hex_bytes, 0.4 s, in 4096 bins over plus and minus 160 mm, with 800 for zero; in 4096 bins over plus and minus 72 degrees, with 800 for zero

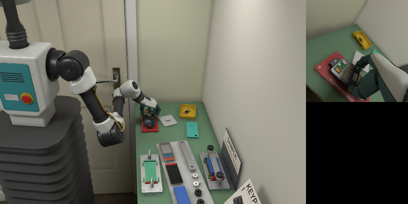R -12 941 1316, 1 100 0, 96 -1 28, 47, tips 16 15 124, 23 78 125, 7 78 125, -10 40 60, -21 40 55. Base. Camera 986, 0 55 84, 100 -1 0

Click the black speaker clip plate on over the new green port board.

8608177A080280083BA8780080080080080080080080080080180D7EE7FB8107E3800800800
